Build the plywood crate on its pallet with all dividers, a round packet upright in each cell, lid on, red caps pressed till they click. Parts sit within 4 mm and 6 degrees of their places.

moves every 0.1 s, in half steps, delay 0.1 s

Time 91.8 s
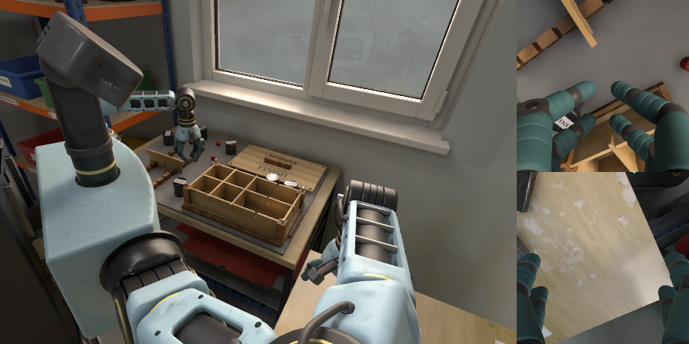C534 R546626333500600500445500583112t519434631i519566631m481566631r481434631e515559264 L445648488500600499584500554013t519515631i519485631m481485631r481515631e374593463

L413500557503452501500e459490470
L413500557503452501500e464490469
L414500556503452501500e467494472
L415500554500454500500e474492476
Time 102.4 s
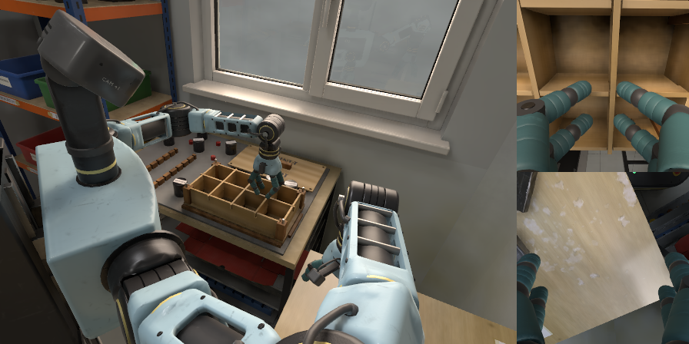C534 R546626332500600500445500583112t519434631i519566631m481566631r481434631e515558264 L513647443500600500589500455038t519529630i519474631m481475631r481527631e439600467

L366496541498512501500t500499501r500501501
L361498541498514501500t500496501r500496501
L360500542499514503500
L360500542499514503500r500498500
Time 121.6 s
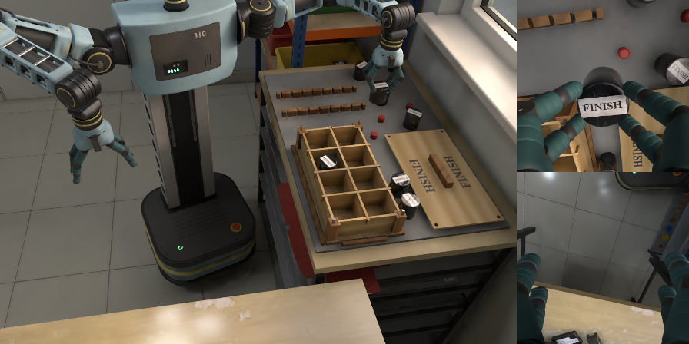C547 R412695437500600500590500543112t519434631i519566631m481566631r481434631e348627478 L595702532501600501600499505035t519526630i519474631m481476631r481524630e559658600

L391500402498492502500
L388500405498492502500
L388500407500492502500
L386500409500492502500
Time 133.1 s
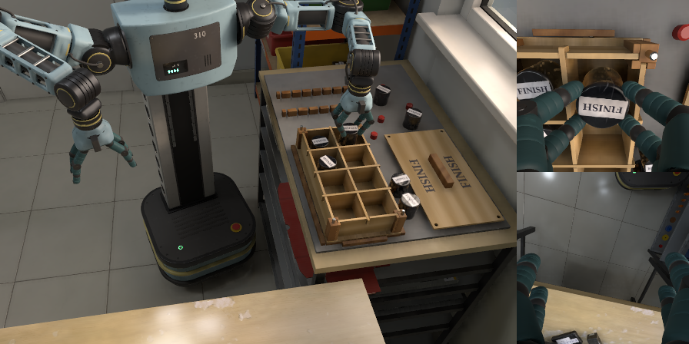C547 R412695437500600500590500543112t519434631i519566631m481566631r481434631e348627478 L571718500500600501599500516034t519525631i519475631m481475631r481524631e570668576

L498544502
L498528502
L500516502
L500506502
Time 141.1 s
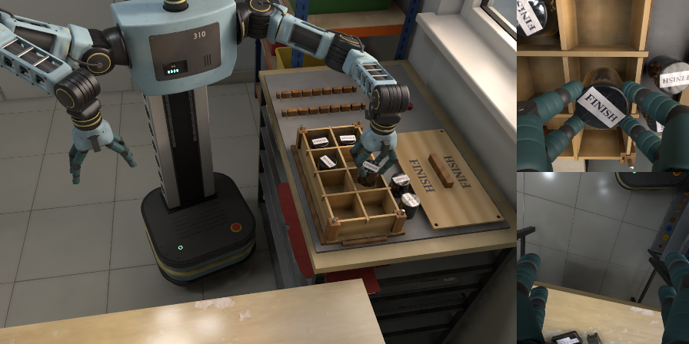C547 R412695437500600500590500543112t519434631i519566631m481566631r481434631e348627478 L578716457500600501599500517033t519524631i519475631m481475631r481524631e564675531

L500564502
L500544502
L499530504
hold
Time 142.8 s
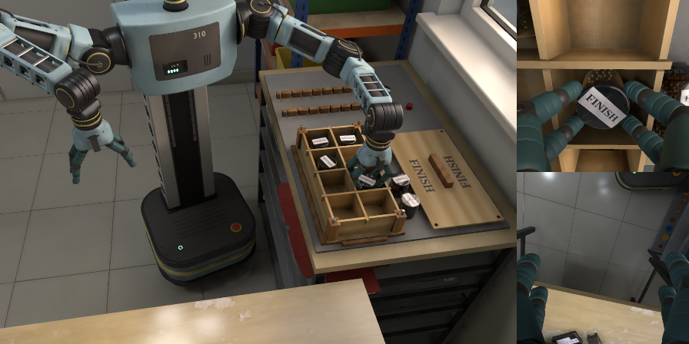C547 R412695437500600500590500543112t519434631i519566631m481566631r481434631e348627478 L578725457500600500599500517039t519528630i519472631m481472631r481527630e563679532

L500466502t500505500i500493500m500493500
L500434502m500494501
L498410502t500501501i500499501m500499501r500501501
L498410502t500499500i500502500m500502500
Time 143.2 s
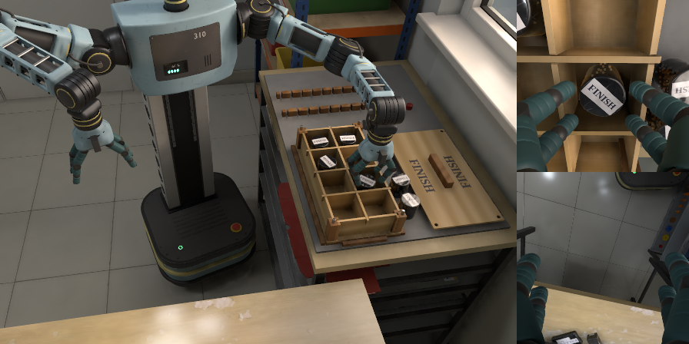C547 R412695437500600500590500543112t519434631i519566631m481566631r481434631e348627478 L578719457500600500599500517050t519532630i519466631m481466631r481531630e564677532

L498430502t500498500m500503500r500499500
L500458502i500502500r500499500
hold
hold
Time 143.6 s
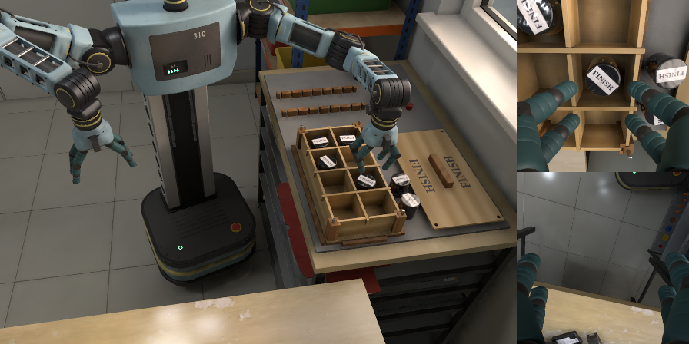C547 R412695437500600500590500543112t519434631i519566631m481566631r481434631e348627478 L578708457500600500599500517046t519531631i519469631m481469631r481531631e564672530

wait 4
L499500504
hold
hold
hold
L500500502
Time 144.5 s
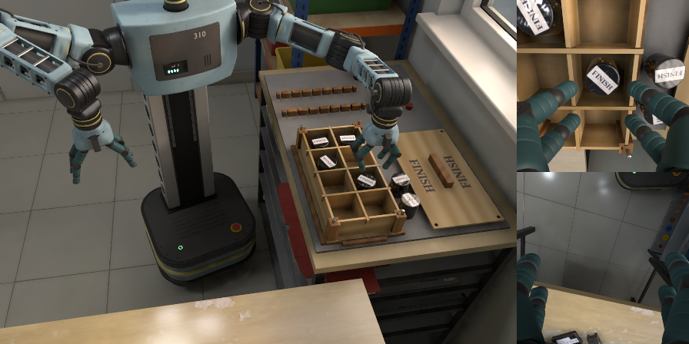C547 R412695437500600500590500543112t519434631i519566631m481566631r481434631e348627478 L578708457500600500599500517045t519530631i519469631m481469631r481531631e564672530

B505498502
B515495505
B526491509
B536488513
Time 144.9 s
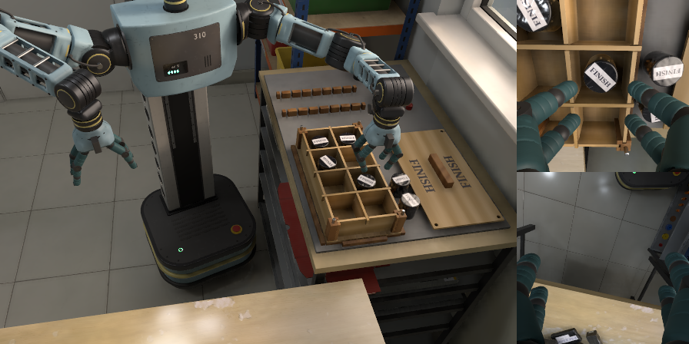C547 R413694434500600500590500544112t519434631i519566631m481566631r481434631e349627474 L580707456500600500598500518045t519530631i519469631m481469631r481531631e564672528

B544486516
B550484518
B552483519
B552483519
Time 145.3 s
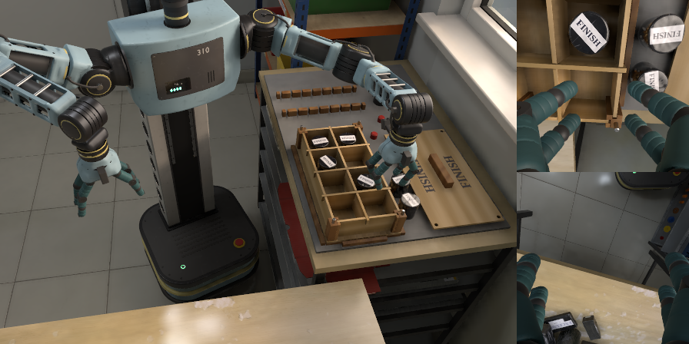C547 R422695411500600500588500548112t519434631i519566631m481566631r481434631e355627451 L587708441500600500597500522045t519530631i519469631m481469631r481531631e568672515

B549484517
B544486515
B536488513
B526491510
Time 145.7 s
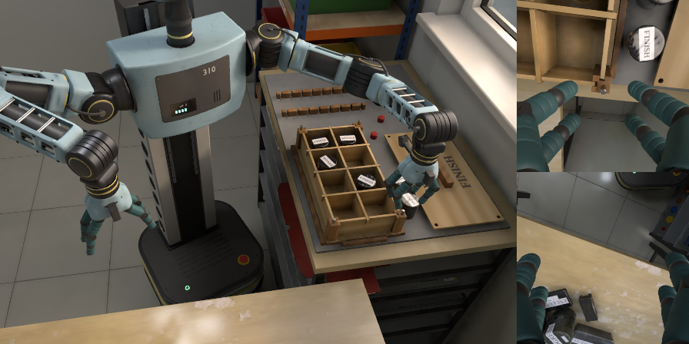C547 R432695388500600501585500552112t519434631i519566631m481566631r481434631e363627425 L596708427500600500596500527045t519530631i519469631m481469631r481531631e573672500

B515495506
hold
hold
hold
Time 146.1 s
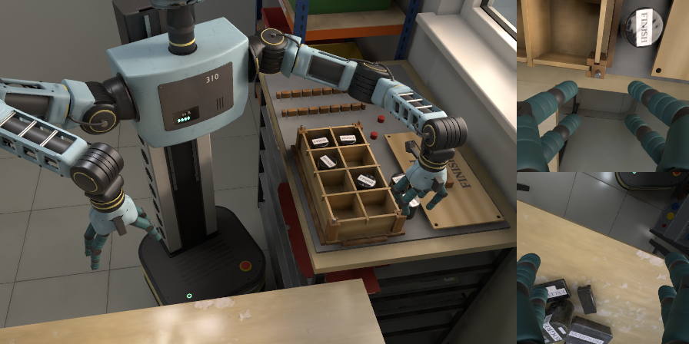C547 R435695383500600500584500554112t519434631i519566631m481566631r481434631e366627416 L598708424500600500596500529045t519530631i519469631m481469631r481531631e575672495

hold
hold
hold
hold
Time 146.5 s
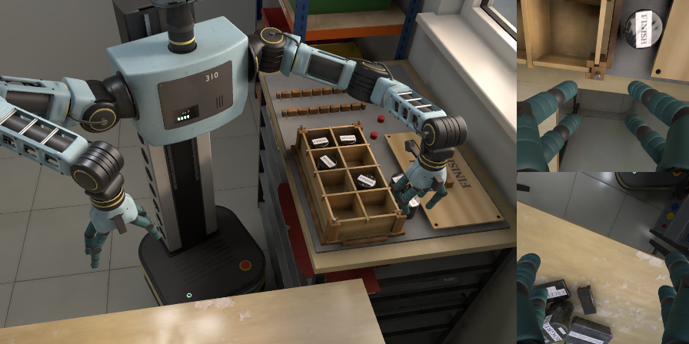C547 R435695383500600500584500554112t519434631i519566631m481566631r481434631e367627416 L598708424500600500596500529045t519530631i519469631m481469631r481531631e574672494

hold
hold
hold
hold
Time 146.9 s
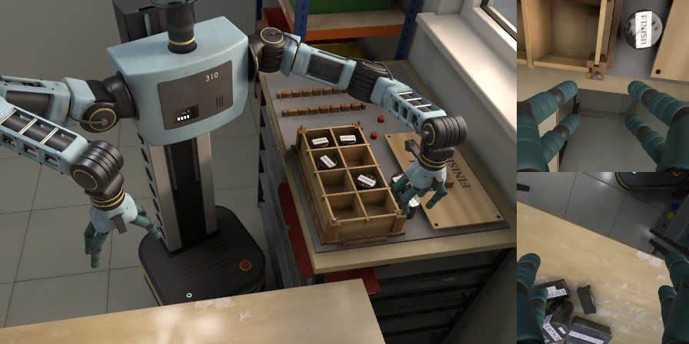C547 R435695383500600500584500554112t519434631i519566631m481566631r481434631e367627416 L598708424500600500596500529045t519530631i519469631m481469631r481531631e574672494

L499500518
L503502539
L506504574500502500500
L510506602
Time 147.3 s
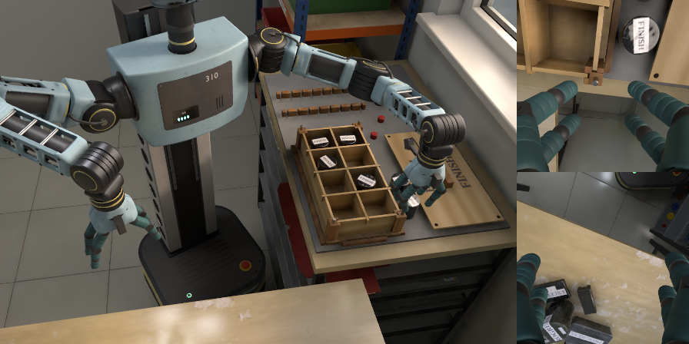C547 R435695383500600500584500554112t519434631i519566631m481566631r481434631e367627416 L598708427500600500596500529045t519530631i519469631m481469631r481531631e575672497

L511510625
L511510635500502500500
L510510641
L508510641502504502500
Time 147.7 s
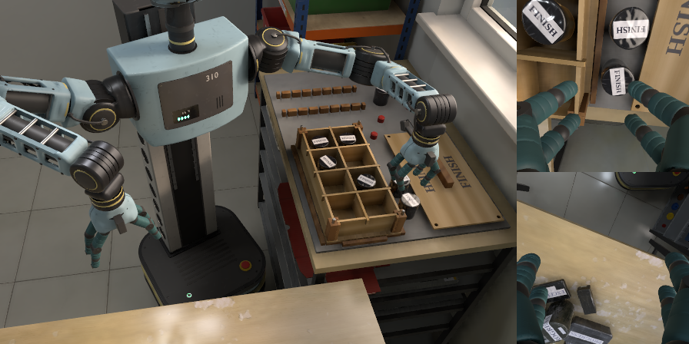C547 R435695383500600500584500554112t519434631i519566631m481566631r481434631e367627416 L600710447501600499596500528045t519530631i519469631m481469631r481531631e578673515

L508510643502504502500
L506510642
L506510642
L504510642502502502500
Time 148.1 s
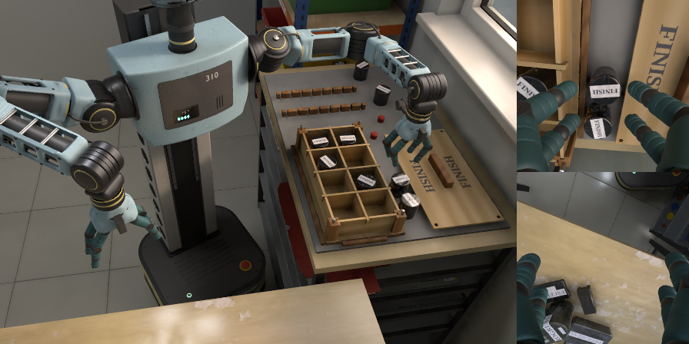C547 R435695383500600500584500554112t519434631i519566631m481566631r481434631e367627415 L602712470500600500597500526045t519530631i519469631m481469631r481531631e575668538

L504510640502504500500
L502508640
L502510640500504500500e426436582
L500508641e421446576
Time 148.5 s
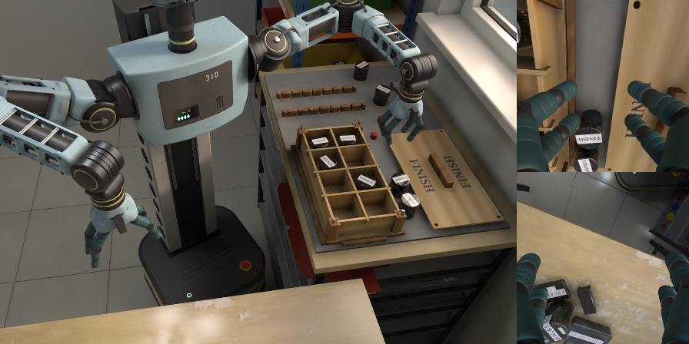C547 R435695383500600500584500554112t519434631i519566631m481566631r481434631e367627415 L603714493500600500597500524045t519530631i519469631m481469631r481531631e566656557

L500510641500502502500
L498510641
L497510639502502500500
L497510639
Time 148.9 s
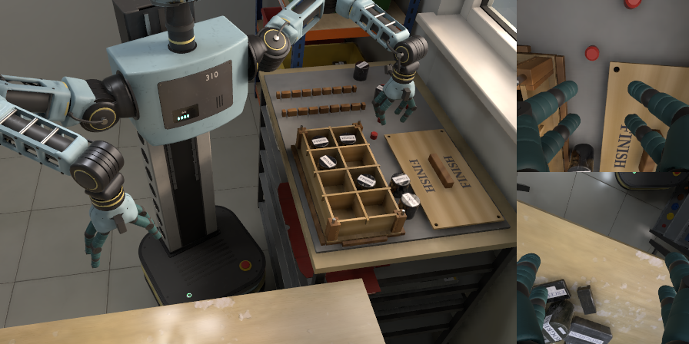C547 R435695383500600500584500554112t519434631i519566631m481566631r481434631e367627415 L604716517500600499597500523045t519530631i519469631m481469631r481531631e552647569

L495510639502504500500e430482537
L495510639e435488531
L493510638e440496528
L493510638500502500500e444500524
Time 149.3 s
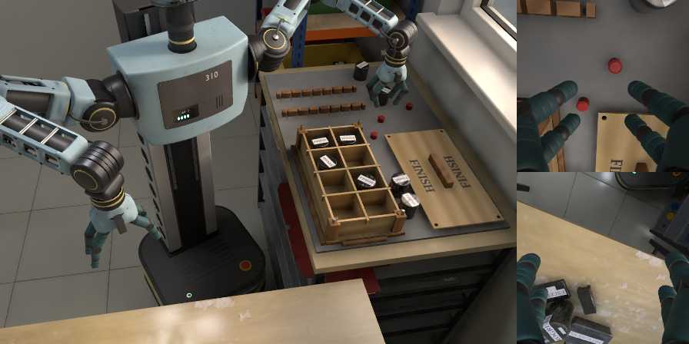C547 R435695383500600500584500554112t519434631i519566631m481566631r481434631e367627415 L603718540500600500598500521045t519530631i519469631m481469631r481531631e540643576

L490510640e449502521
L490510640502504498500e457508518
L490510640
L489510638
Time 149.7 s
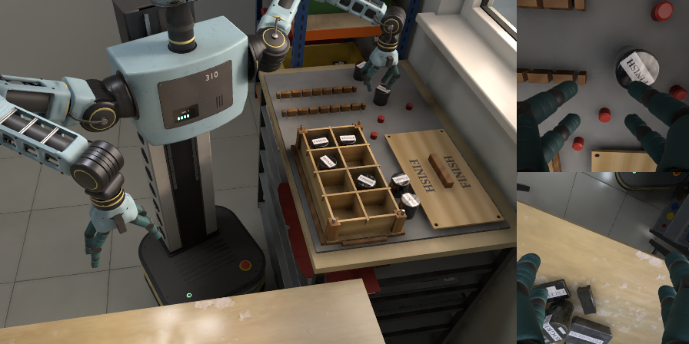C547 R435695383500600500584500554112t519434631i519566631m481566631r481434631e367627415 L602720563500600499598500519045t519530631i519469631m481469631r481531631e531644580

L489510638502502500500
L487510637
L487510635502504500500
L488510628e499526506
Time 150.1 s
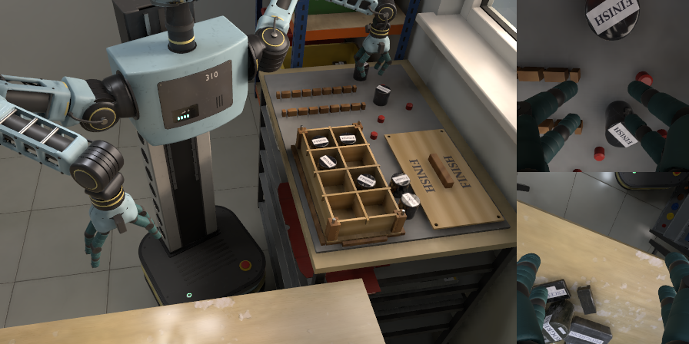C547 R435695383500600500584500554112t519434631i519566631m481566631r481434631e367627415 L600722589500600499598500518045t519530631i519469631m481469631r481531631e527647582

L489508604e503524505
L492506574e504520503
L494502542
hold
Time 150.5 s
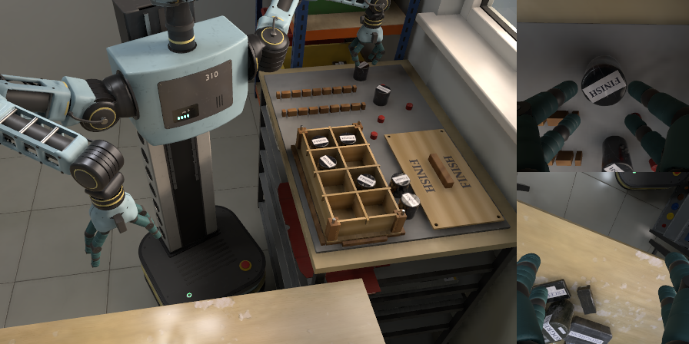C547 R435695383500600500584500554112t519434631i519566631m481566631r481434631e367627415 L599723603500600499599500517045t519530631i519469631m481469631r481531631e528650582

hold
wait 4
L500498498
hold
hold
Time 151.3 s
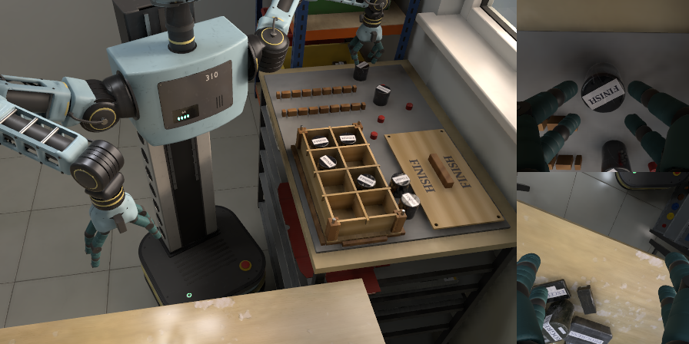C547 R435695383500600500584500554112t519434631i519566631m481566631r481434631e367627415 L599723604500600500599500517045t519530631i519469631m481469631r481531631e528651582

hold
L498506498
L498514498
L498524498
L500528500500502500500
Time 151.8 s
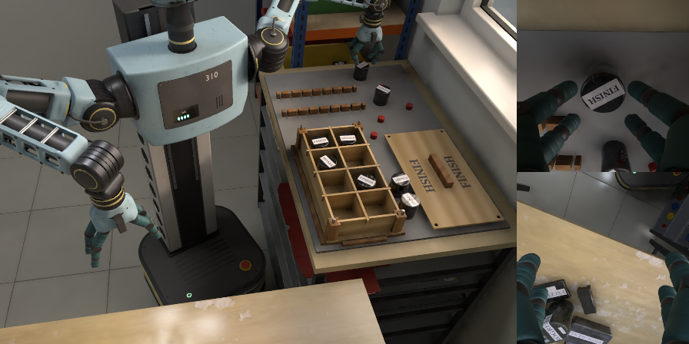C547 R435695383500600500584500554112t519434631i519566631m481566631r481434631e367627415 L599724604500600500599500517045t519530631i519469631m481469631r481531631e528651582

L500528500
L500522500
L498514500
hold
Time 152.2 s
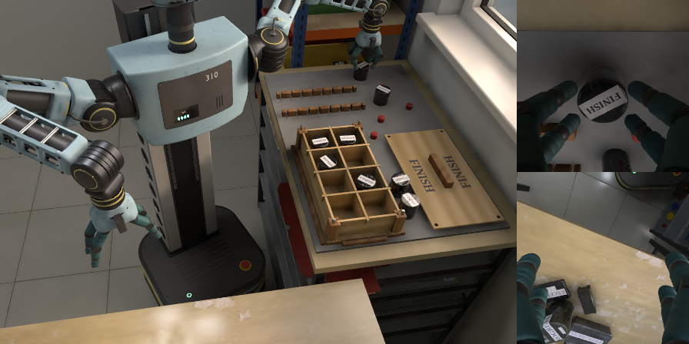C547 R435695383500600500584500554112t519434631i519566631m481566631r481434631e367627415 L599729604500600500599500516045t519530631i519469631m481469631r481531631e529653583

hold
hold
L498500500t500496500i500505500m500505500r500495500
hold
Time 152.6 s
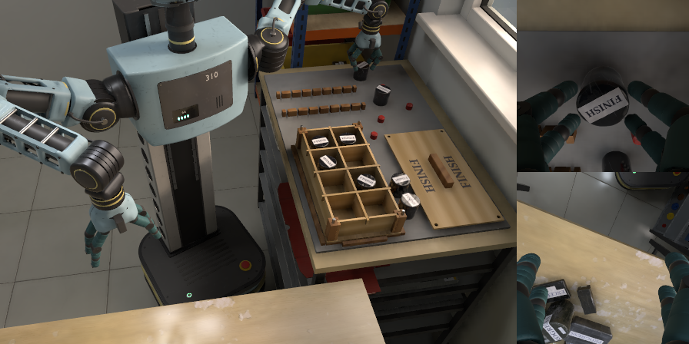C547 R435695383500600500584500554112t519434631i519566631m481566631r481434631e367627415 L599729604500600500599500516045t519530631i519469631m481469631r481531631e529653583

Lt500496500i500505500m500505500r500495500
Lt500499501i500505500m500505500r500495500
Lt500501500i500499500m500505500r500499500
L498494500t500499500i500503500m500503500r500498500
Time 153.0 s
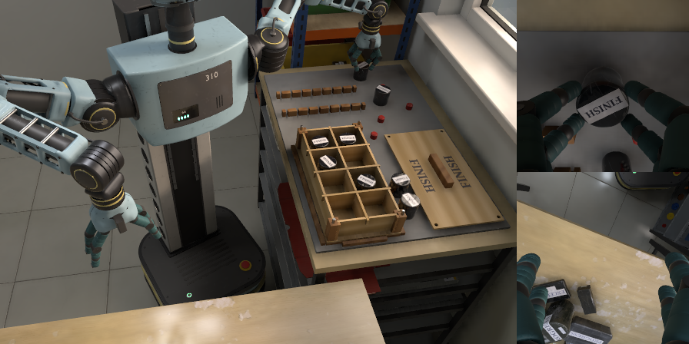C547 R435695383500600500584500554112t519434631i519566631m481566631r481434631e367627415 L599730604500600500599500516038t519527631i519473631m481474631r481526631e529653583

L500478500t499494499i500509498m500508498r500491498
L500460498t499491498i500513497m500511497r500487497
L499430496
L500406486t500493498e484464496
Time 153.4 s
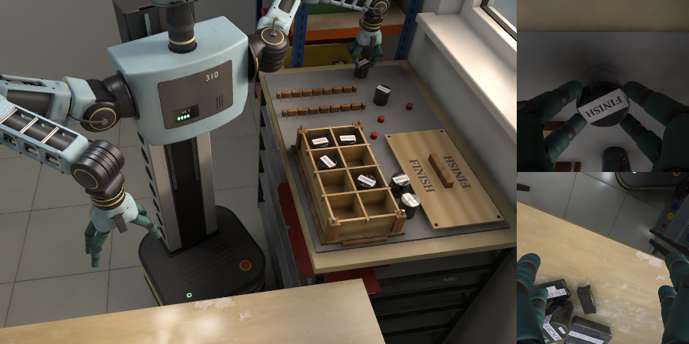C547 R435695383500600500584500554112t519434631i519566631m481566631r481434631e367627415 L599726604500600500599500516036t519526631i519474631m481476631r481525631e529652582

L501392462t500492498i500514496m500512496r500488496e480460495
L504394432t500491498i500515496m500514496r500486496e483454492
L506412402t500490497i500517495m500515495r500484495
L507436378498500500500r500485495
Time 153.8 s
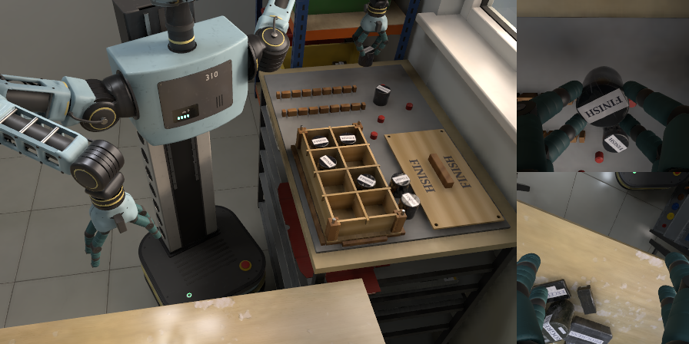C547 R435695383500600500584500554112t519434631i519566631m481566631r481434631e367627415 L600709597500600501599500516035t519526631i519474631m481476631r481524631e526645582

L503462363
L500482355
L495494352e507482491
L491500351e515488492
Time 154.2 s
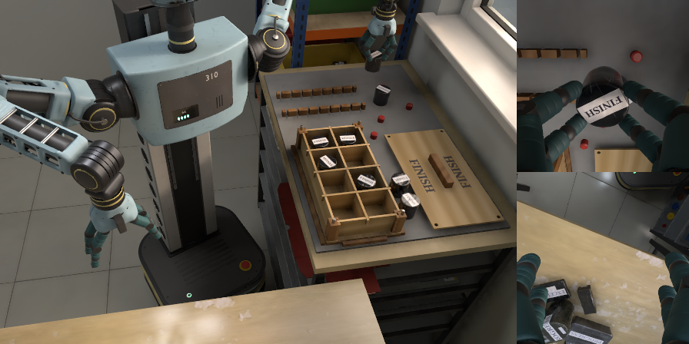C547 R435695383500600500584500554112t519434631i519566631m481566631r481434631e367627415 L600702572500600501599500516035t519525630i519474631m481476631r481524631e525637579

L487500353e520490491
L485500352e528490488
L478500354e532490486
L474500355e539492483
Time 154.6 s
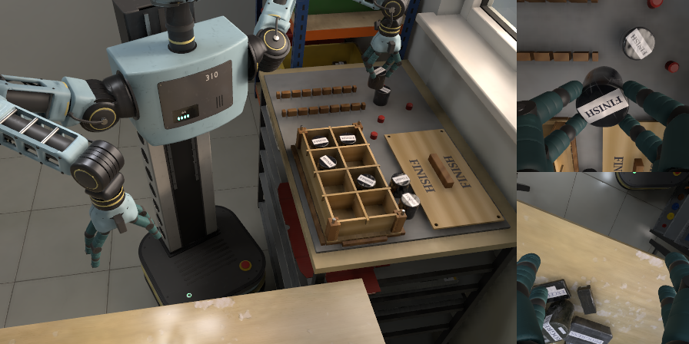C547 R435695383500600500584500554112t519434631i519566631m481566631r481434631e367627415 L599702550500600501599500516035t519525630i519474631m481476631r481524631e527636578

L468500356e543494482
L466500356e551498479
L462500357e558502476
L458500357e565506471
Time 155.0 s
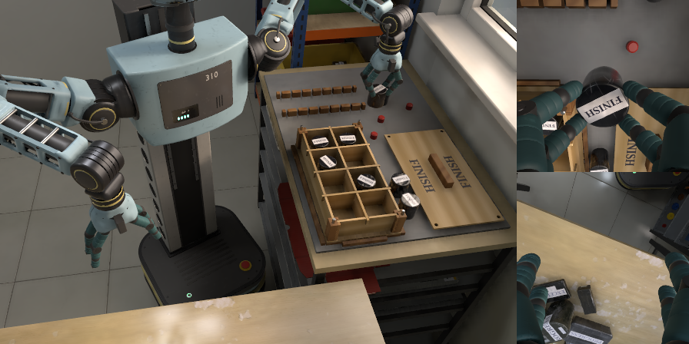C547 R435695383500600500584500554112t519434631i519566631m481566631r481434631e367627415 L594702527500600501599500516035t519525630i519474631m481476631r481524631e534634575

L453500358e572512466
L447500359e579520459
L443498363e583530455
L440500364
